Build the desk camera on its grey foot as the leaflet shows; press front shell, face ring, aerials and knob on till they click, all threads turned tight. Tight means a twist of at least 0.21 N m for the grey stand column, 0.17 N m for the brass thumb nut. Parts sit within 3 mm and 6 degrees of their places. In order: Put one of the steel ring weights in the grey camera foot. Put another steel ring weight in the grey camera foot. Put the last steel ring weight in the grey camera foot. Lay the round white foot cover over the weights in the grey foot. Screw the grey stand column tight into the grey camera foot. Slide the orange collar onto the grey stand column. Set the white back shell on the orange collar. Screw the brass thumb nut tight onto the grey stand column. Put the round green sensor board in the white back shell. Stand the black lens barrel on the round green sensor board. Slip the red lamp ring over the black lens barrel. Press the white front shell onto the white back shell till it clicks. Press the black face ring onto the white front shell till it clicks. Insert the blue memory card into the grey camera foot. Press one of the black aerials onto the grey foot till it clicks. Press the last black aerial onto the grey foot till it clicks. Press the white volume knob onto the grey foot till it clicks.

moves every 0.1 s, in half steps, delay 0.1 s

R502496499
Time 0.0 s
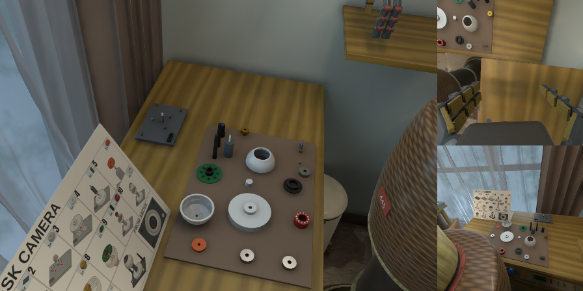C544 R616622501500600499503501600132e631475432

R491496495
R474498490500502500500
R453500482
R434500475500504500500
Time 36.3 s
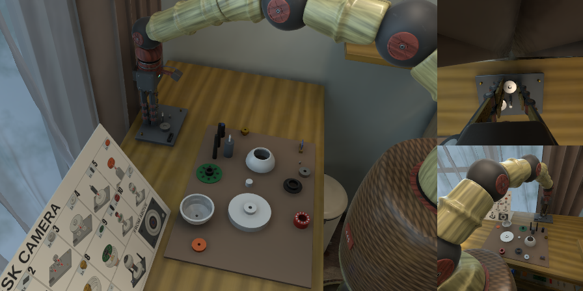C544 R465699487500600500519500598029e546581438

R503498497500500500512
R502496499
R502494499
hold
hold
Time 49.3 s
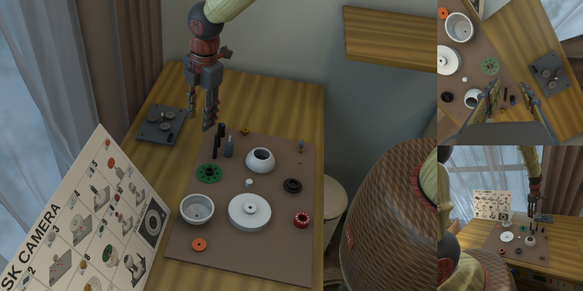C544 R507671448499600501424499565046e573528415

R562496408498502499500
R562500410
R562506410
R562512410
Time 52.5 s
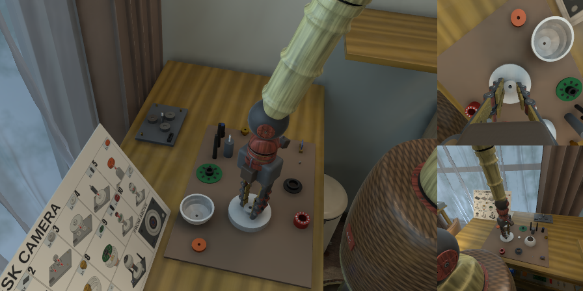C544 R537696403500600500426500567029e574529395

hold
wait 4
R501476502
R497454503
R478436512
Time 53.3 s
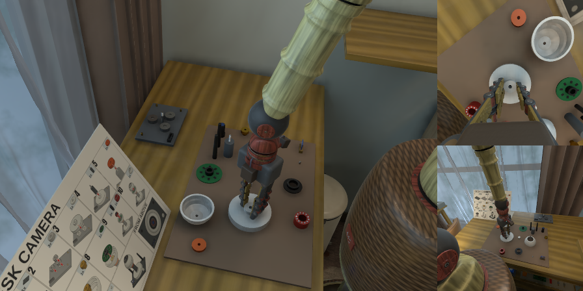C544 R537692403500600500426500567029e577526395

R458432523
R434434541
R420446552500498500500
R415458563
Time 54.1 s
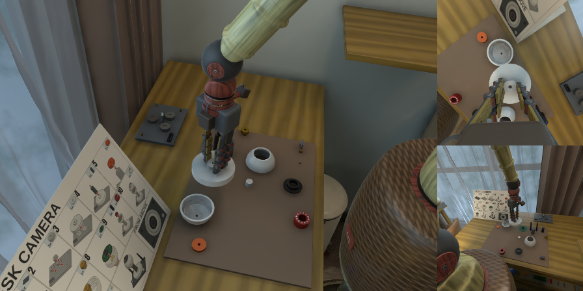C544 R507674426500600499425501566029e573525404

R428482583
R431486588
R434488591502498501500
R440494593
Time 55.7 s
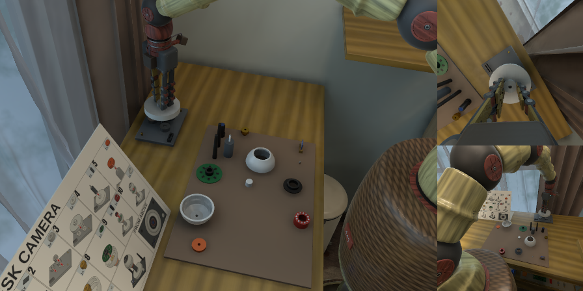C544 R473683486500600500424500565029e552563436

hold
hold
hold
R504494495
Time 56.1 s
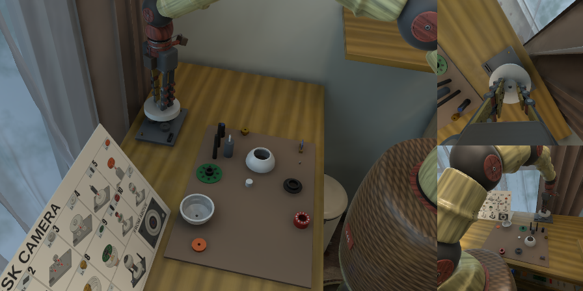C544 R473683486500600500424500565029e552563436

hold
R502494494
hold
hold
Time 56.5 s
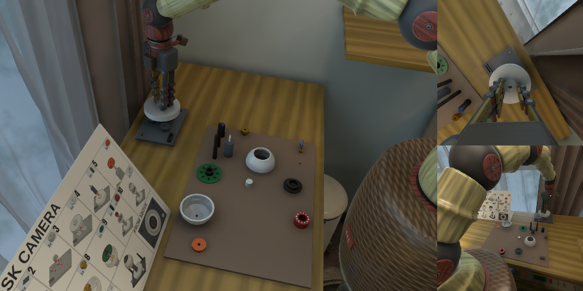C544 R473683486500600500424500565029e552563436

hold
R504498499
R504500499
R505504497
R503506497
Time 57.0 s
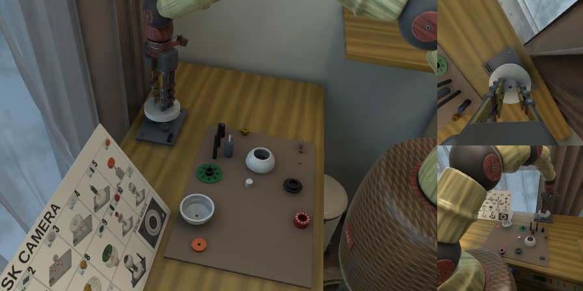C544 R473684486500600500424500565029e552563436

R503506497
R501506498
R501506498
R502508499
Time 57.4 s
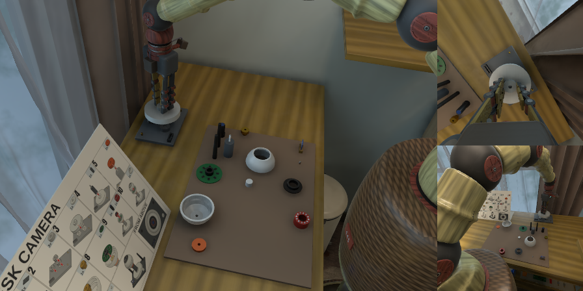C544 R473686486500600499424500565029e551565436

R502506499
R502506499
R501506498
R502506499
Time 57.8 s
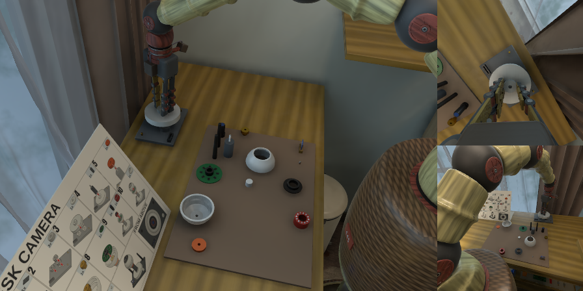C544 R473688486500600500424500565029e551566437

R503508497
R503508497
R503508497
R502506499
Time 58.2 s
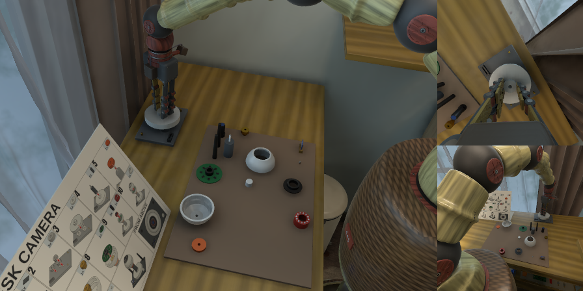C544 R473691486500600500424500565029e551567437

R502506499
R502506499
R503512497
R503516497
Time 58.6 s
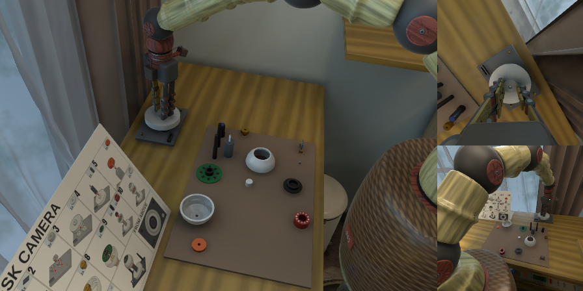C544 R473693486500600500424500565029e550569437

R502512499
R502504499
R503502497
hold
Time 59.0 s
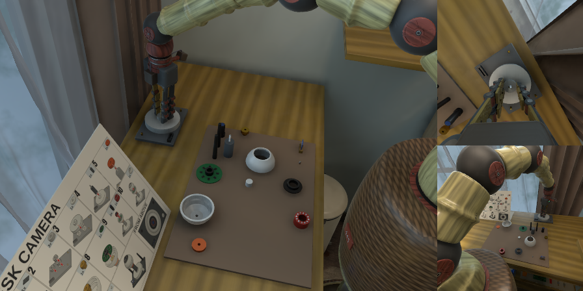C544 R473695486500600500424500565029e550571438

hold
R503500497500500500513
R503498497
hold
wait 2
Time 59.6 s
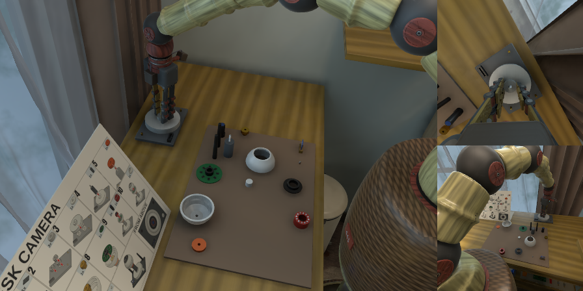C544 R473695486500600500424500565035e550571437

R502496499
hold
hold
hold
hold
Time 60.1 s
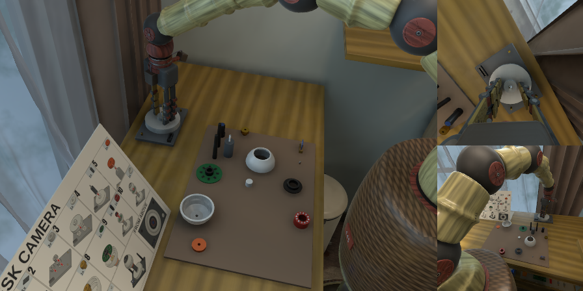C544 R473695486500600500424500565042e550571438

R502476499
R505454497500500500503
R515430490502496501500
R533422478500488500500
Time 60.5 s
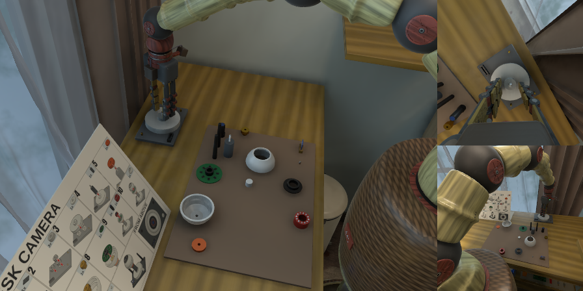C544 R474688485500600500423500564042e552564436

R557426462500482500500
R581440451500478500500
R593456444501474498500
R598466441499474498500
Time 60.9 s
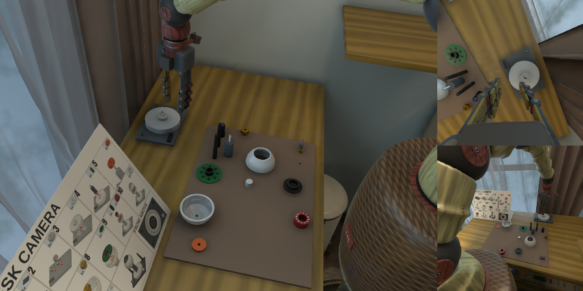C544 R489675476499600501414499551045e562544430

R601478440499474498500
R601484440499476498500
R601492438499476498500
R599498439499476498500
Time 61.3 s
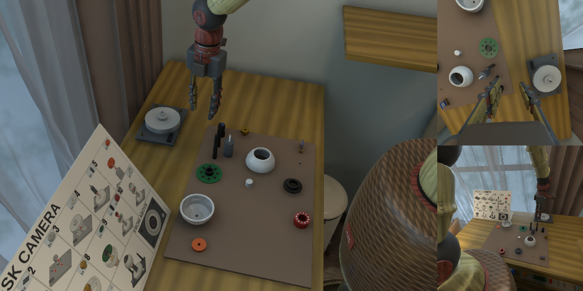C544 R512672462499600500406499533045e575530422

R588510448499478498500
R570520460499482498500
R541530474499490498500
R515530490
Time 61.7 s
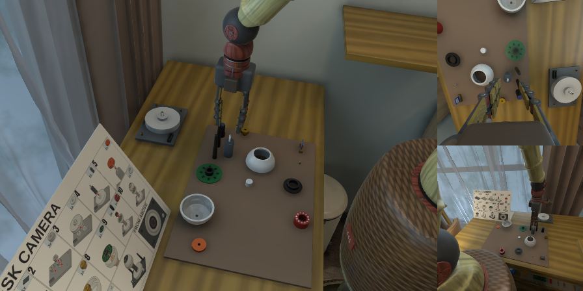C544 R524676455499600500403499523045e580526419

R503520497
R502506499500500500500
hold
hold
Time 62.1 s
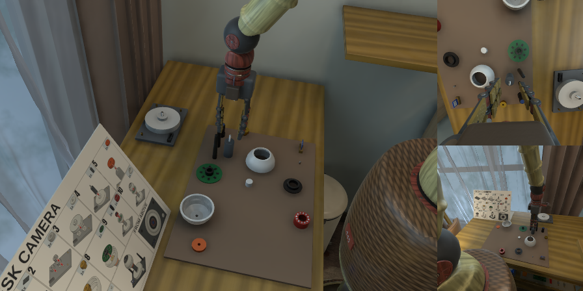C544 R524679455500600500403500523045e579527420

hold
hold
hold
R500498500
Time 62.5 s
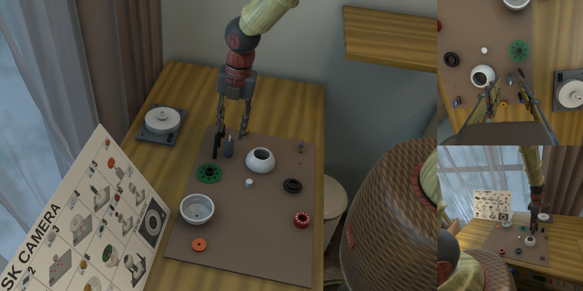C544 R524679455500600500403500523045e579528420

hold
hold
hold
R503512497
R503530497
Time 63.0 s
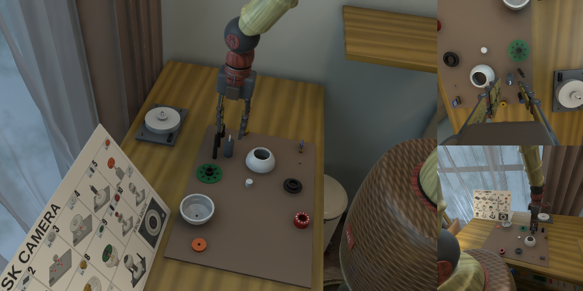C544 R524680455500600500403500523045e579528420

R502546499
R500552500
R502544499
R503530497
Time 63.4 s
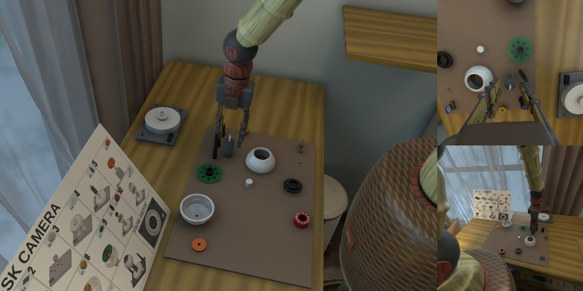C544 R524690455500600500403500523045e574535423

R501512498
R503502497
hold
R502496499500500500469
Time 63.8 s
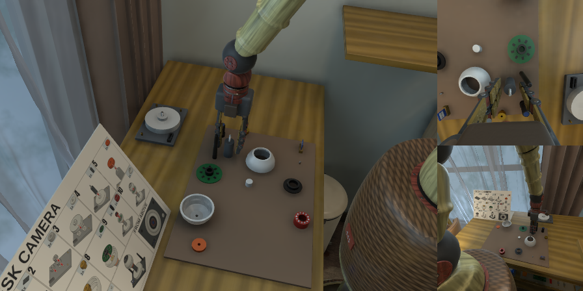C544 R524693455500600500403500523045e573536424

hold
hold
hold
hold
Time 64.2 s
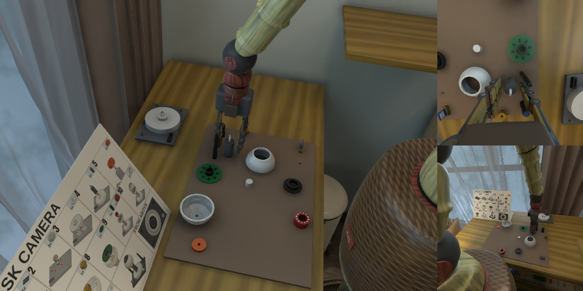C544 R524693455500600500403500523037e573536424

hold
hold
hold
hold
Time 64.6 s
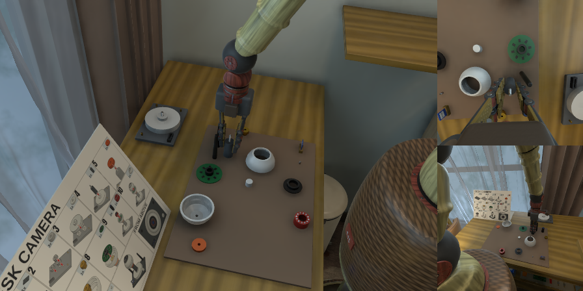C544 R524693455500600500403500523027e573536424

hold
hold
hold
R501478498
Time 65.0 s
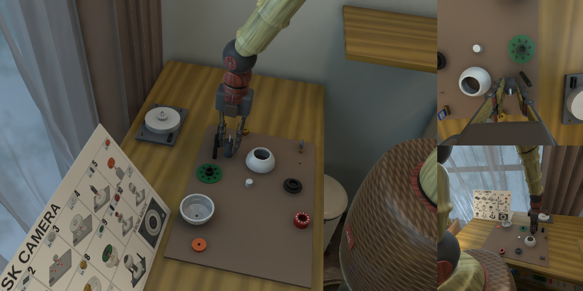C544 R524693455500600500403500523026e573536424

R501458498
R501432498
R505416497
R500404500
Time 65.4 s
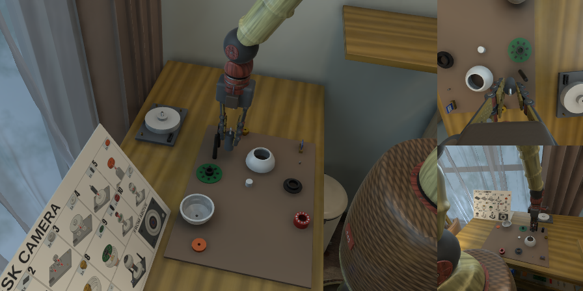C544 R524681455500600500403500523026e578529420

R496406501500502500500
R475420514500508500500
R455438526499516498500
R430458542499520498500
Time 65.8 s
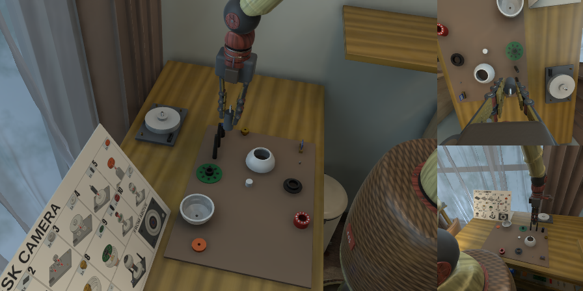C544 R517664459500600500405501530026e582522417

R415472548500522500500
R410482551501522502500
R412488552501524502500
R414496552501524502500
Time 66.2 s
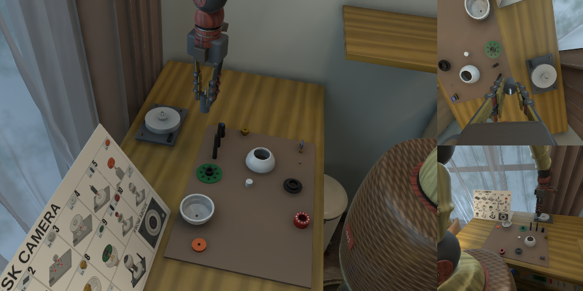C544 R500662469501600500410501544026e572530423

R412502552501522502500
R412510552501522502500
R413518550501522502500
R425528543501522502500
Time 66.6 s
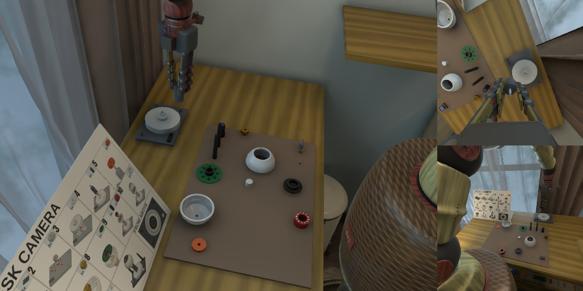C544 R482664481501600499419501558026e560545431

R441536533501518502500
R468546518501510502500
R490554505501504502500
R501548498
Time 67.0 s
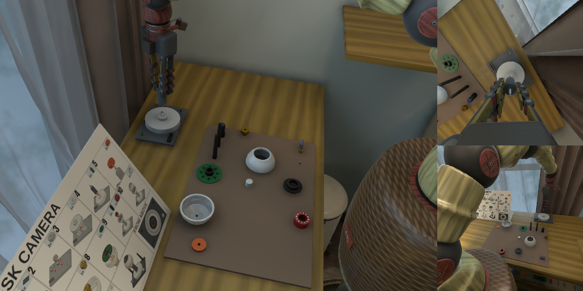C544 R473676486501600499424501565026e553558435

R503534497
R503516497
hold
hold
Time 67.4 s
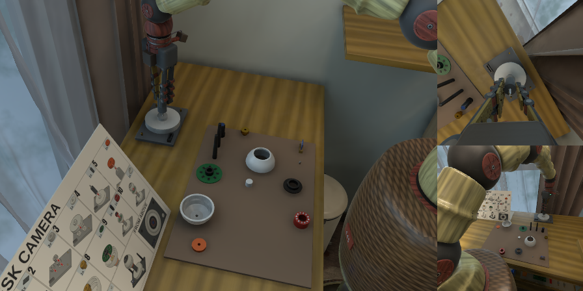C544 R473680486500600500424500565026e553561436

hold
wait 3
R503494497
hold
hold
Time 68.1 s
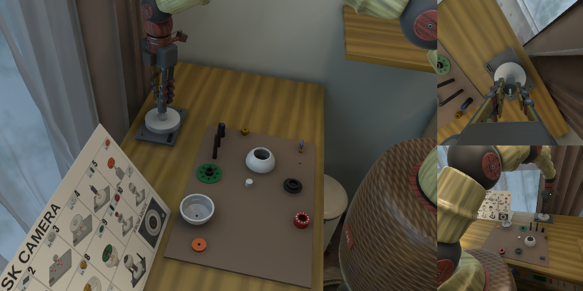C544 R473680486500600500424500565026e553561436

hold
R502496499
R502498499
R502500499
R502504499
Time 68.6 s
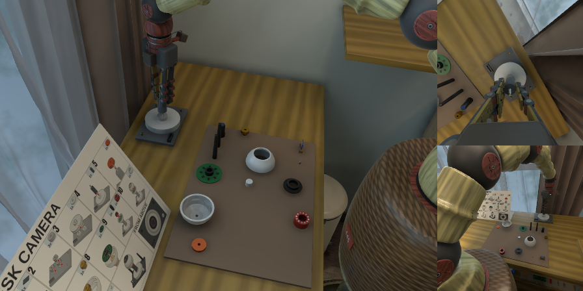C544 R473680486500600500424500565026e552561436

R502506499
R502506499
R502506499
R503508497
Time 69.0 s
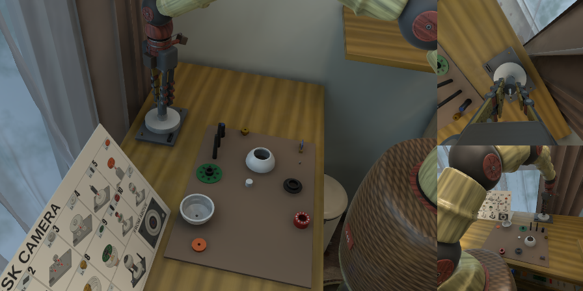C544 R473683486500600500424500565026e552563436

R503506497
R503502497
hold
hold
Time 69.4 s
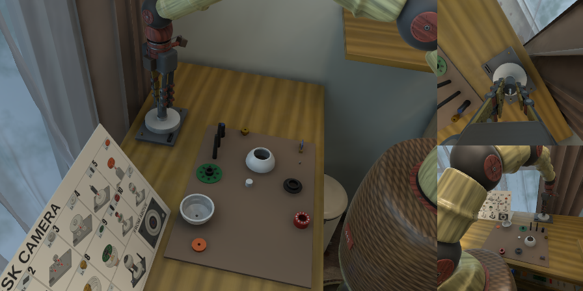C544 R473684486500600500424500565026e552563436

R505498497500548500507
R505498497500596500500
R505498497500618500500
R505498497500620500500
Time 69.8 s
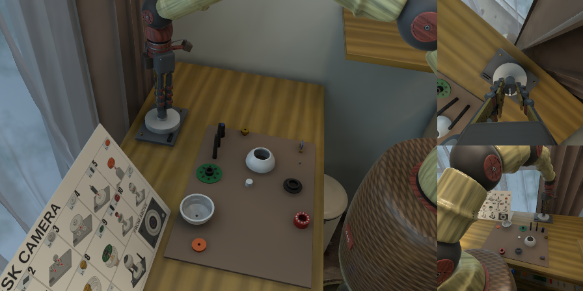C544 R473684486500600500469500595027e552563436

R505498497500620500500
R505498497500620500500
R505498497498620499500
R505498497498620499500
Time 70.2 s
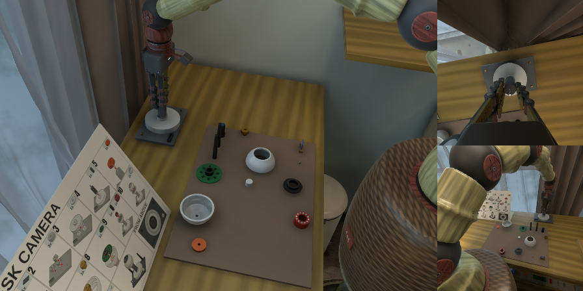C544 R473684486500600500561500579027e552563436

R505498497500620500500
R506498495500620500500
R506498495500620500500
R506498495498620501500
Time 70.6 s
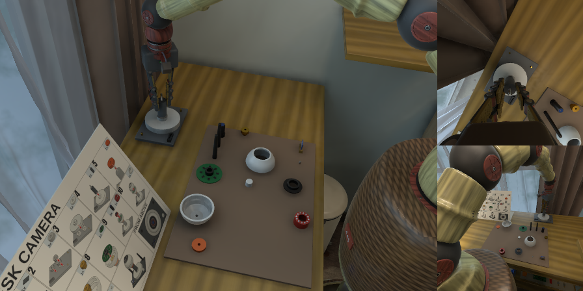C544 R473684486500600501600500505027e552563436

R506498495498618501500
R506498495500618500500
R504498495500620500500
R504498495498620499500
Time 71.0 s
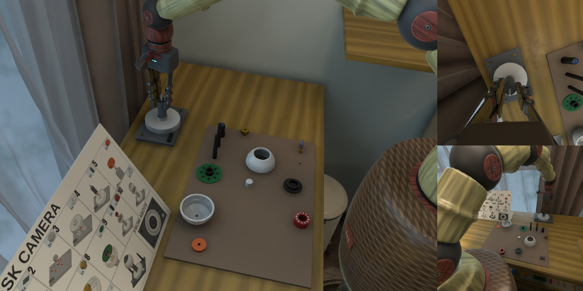C544 R473684486500600501576500435027e552563436

R504498495498620499500
R504498495500620500500
R504498495500618500500
R503498497498610499500
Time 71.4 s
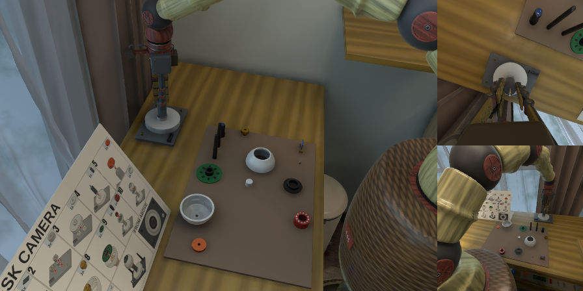C544 R473684486500600501490501401027e552563436

R503498497498572499500
hold
R503498497500504500500
hold
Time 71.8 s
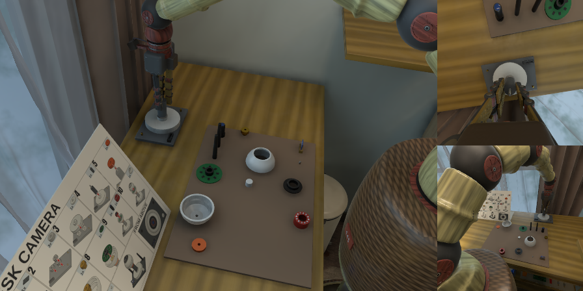C544 R473684486500600500468500405027e552563436

hold
R503498497500500500510
hold
hold
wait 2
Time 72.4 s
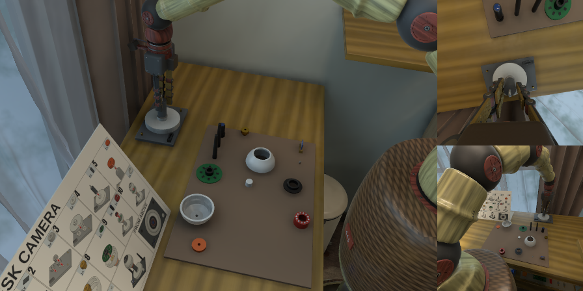C544 R473684485500600500468500405037e552564436

hold
R502494499499492502500
R503494497500454500500
R502496499500412500500
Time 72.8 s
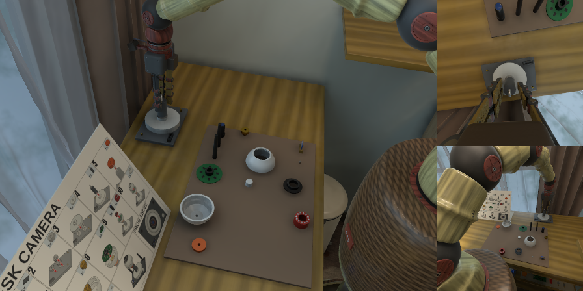C544 R473684485500600500481500402037e552563436

R501496498500390500500
R502496499502388501500
R503494497502388501500
R505494497500386500500
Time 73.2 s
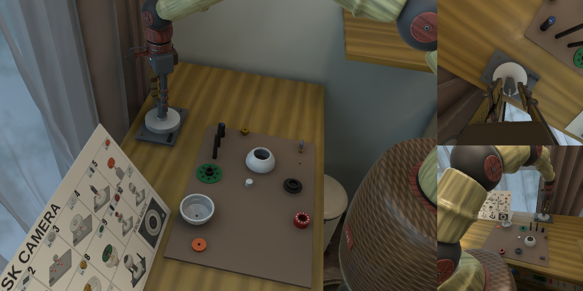C544 R473684485500600500566500425037e552563436

R502496499500386500500
R502498501500386500500
R502496499500386500500
R502496499500386500500
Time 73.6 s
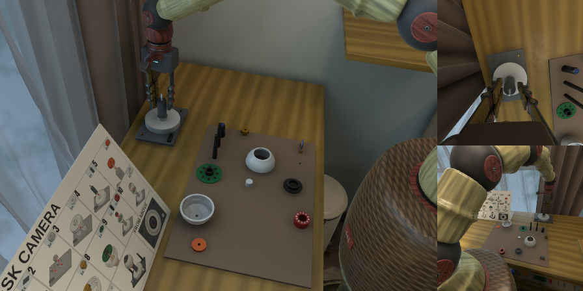C544 R473684486500600500600500498037e552563436

R502494499502386501500
R502496499502386501500
R503496497502386501500
R502496499500388500500
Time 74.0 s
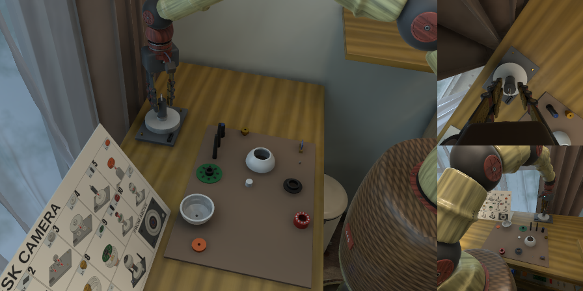C544 R473684486500600500569500572037e552563436

R502496499500388500500
R501496498502386501500
R503496497502386501500
R501494498502386501500
